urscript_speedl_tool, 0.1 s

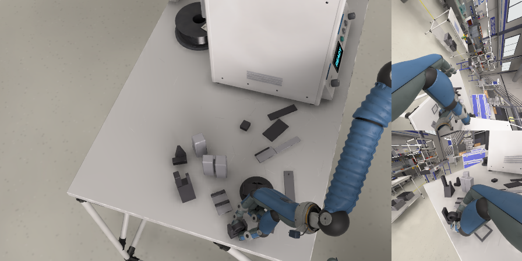R 23 1361 481, -62 74 -25, -38 -1 93, 7, tips 28 51 198, 29 95 199, 11 72 101, -19 69 90. L 137 1063 239, -30 -3 95, 88 -40 26, 154, tips 26 17 196, 37 -167 198, 7 -168 200, -22 -169 194. Camera 2386, -7 85 53, 100 9 0

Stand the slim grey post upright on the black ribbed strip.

speedl(in_tool([0.072, 0.010, -0.087, -0.05, -0.01, 0.08]), a=5) # right
rq_move(255) # right
set_thumb([0.003, -0.009, 0.003]) # right
set_index([0.001, 0.012, 0.002]) # right
set_middle([0.000, 0.000, 0.000]) # right
set_ring([0.000, 0.000, 0.000]) # right
speedl(in_tool([0.000, 0.000, 0.000, 0.00, 0.00, 0.00]), a=5) # left
rq_move(0) # left
set_thumb([0.000, 0.000, 0.000]) # left
set_index([0.000, 0.000, 0.000]) # left
set_middle([0.000, 0.000, 0.000]) # left
set_ring([0.000, 0.000, 0.000]) # left
